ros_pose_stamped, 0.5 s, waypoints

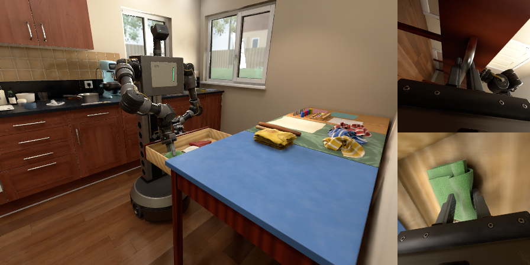R 448 -175 756, 45 -6 -89, -89 -1 -45, 34. L 270 41 757, 87 -48 -10, 11 -1 99, 12. Base. Camera 1320 -784 1266, -68 65 -33, 69 73 2
right_pose: {position: {x: 0.4485, y: -0.1748, z: 0.7557}, orientation: {x: -0.686, y: 0.689, z: -0.186, w: 0.142}}
right_gripper: {position: 0.0335}
left_pose: {position: {x: 0.2705, y: 0.0414, z: 0.7568}, orientation: {x: 0.629, y: 0.391, z: 0.330, w: 0.586}}
left_gripper: {position: 0.0118}
base: {forward: 0.0000, left: 0.0000, turn_left: 0.000}

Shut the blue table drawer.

right_pose: {position: {x: 0.4271, y: -0.1731, z: 0.7961}, orientation: {x: -0.685, y: 0.689, z: -0.189, w: 0.144}}
left_pose: {position: {x: 0.2699, y: 0.0411, z: 0.7579}, orientation: {x: 0.634, y: 0.387, z: 0.332, w: 0.582}}
left_gripper: {position: 0.0000}
